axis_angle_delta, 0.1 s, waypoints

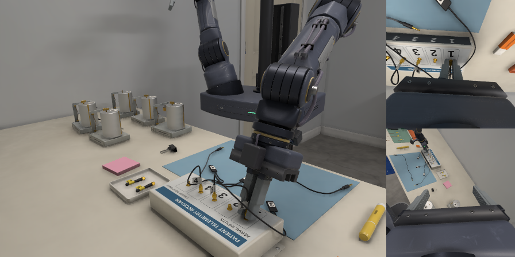R 388 -203 471, 68 43 -59, 71 -58 40, 110. L 716 351 56, 38 -8 -92, 20 98 0, 8. Camera 1085 553 346, -72 -62 -32, -65 76 -4

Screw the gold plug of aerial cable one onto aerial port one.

right position: 0.0 0.0 0.0; rotation: 0.14 -0.93 -0.35 0.1
left position: 0.1 0.0 0.0; rotation: 0.05 -0.01 -1.00 5.5; gripper: 0.5
